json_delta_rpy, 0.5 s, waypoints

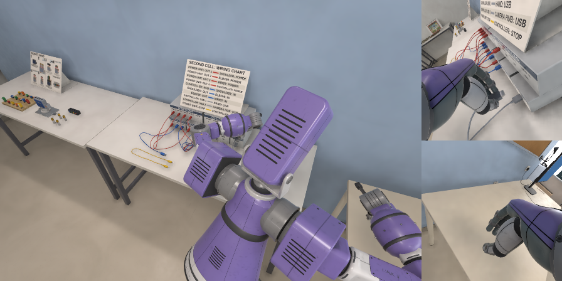R 467 -307 193, 7 6 -100, 78 -62 2, 25, tips 15 27 124, 24 67 125, 7 66 125, -10 41 66. L 475 445 142, 10 5 -99, 30 -95 -2, 12, tips 14 -34 124, 24 -60 125, 6 -60 125, -11 -43 56. Base. Camera -331 -218 1113, 48 54 -69, 72 -69 -3

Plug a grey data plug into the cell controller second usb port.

{"right": {"position": {"x": 0.0, "y": 0.0, "z": -0.3}, "grip": 0.27, "thumb": {"thumb_x": 0.2, "thumb_y": -0.5, "thumb_z": 0.0}, "index": {"index_x": 0.1, "index_y": -0.6, "index_z": 0.0}, "middle": {"middle_x": 0.0, "middle_y": -0.1, "middle_z": 0.0}, "ring": {"ring_x": 0.0, "ring_y": 0.0, "ring_z": 0.1}}, "left": {"position": {"x": -3.6, "y": 13.6, "z": -16.7}, "rotation": {"roll": 0.0, "pitch": 0.2, "yaw": 2.3}, "grip": 0.00, "thumb": {"thumb_x": 2.0, "thumb_y": -19.8, "thumb_z": -7.7}, "index": {"index_x": -1.9, "index_y": 9.7, "index_z": -2.8}, "middle": {"middle_x": 0.5, "middle_y": 8.6, "middle_z": -4.1}, "ring": {"ring_x": 0.0, "ring_y": 0.0, "ring_z": -0.1}}, "base": {"forward": 0.2, "left": 0.1, "turn_left": 0.0}}
